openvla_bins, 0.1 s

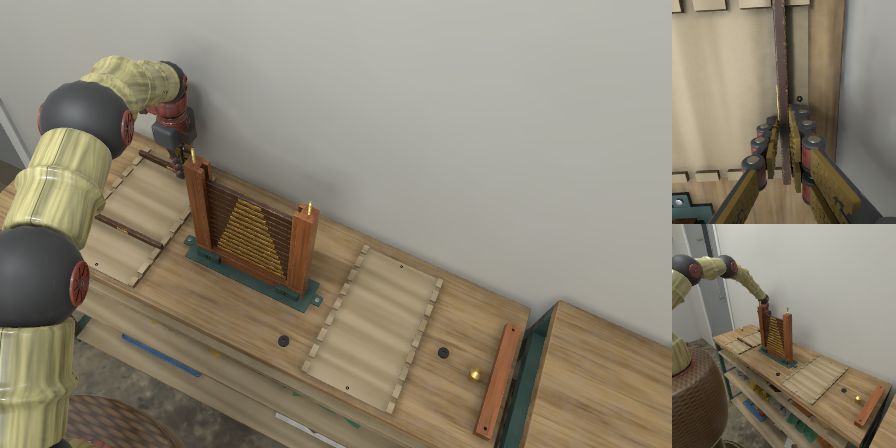R -371 -133 1326, -11 54 83, 42 -73 53, 10. Base. Camera 1103, 12 -55 -83

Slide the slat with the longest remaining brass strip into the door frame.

128 125 124 128 128 128 1 128 128 128
